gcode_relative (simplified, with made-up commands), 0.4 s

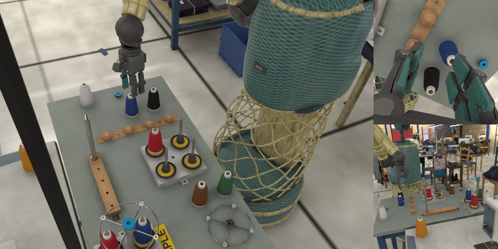R 650 -193 170, 0 0 -100, 2 -100 0, 45. Base. Camera 1147 662 980, -47 -52 -71, -78 62 6

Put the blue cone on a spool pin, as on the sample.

G91 G1 X-7.3 Y-34.7 Z-28.6
